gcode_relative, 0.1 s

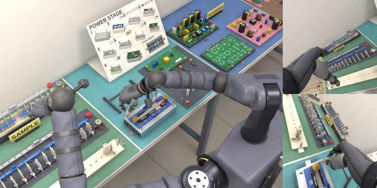R 570 79 107, 5 3 -100, 73 68 6, 0, tips 16 36 124, 16 59 126, 7 45 64, -10 42 57, -22 41 52. L 540 420 353, 0 0 -100, -99 -17 0, 96, tips 15 12 123, 21 -106 124, 4 -106 125, -13 -107 122, -28 -104 102. Base. Camera -208 688 1333, 49 -44 -75, -65 -76 1

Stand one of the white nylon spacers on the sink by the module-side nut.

T1 G91 G1 X0.6 Y0.3 Z-6.0 A0.0 B0.0 C0.0 S0.0
